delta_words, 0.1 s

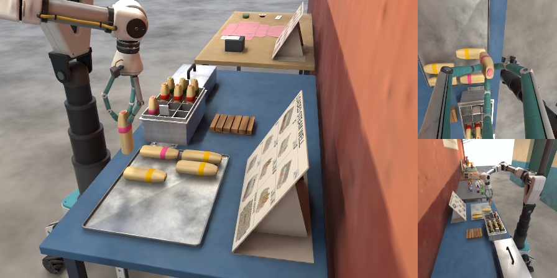R -249 482 994, -16 99 2, -73 -13 67, 25, tips 0 -18 199, 17 11 199, -17 10 199. Base. Camera 689, -1 49 87, 100 1 0

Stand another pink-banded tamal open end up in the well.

R right 22 up 23 away 62 tipaway 0 close 15t500514496i482488493m517490494 B500500500
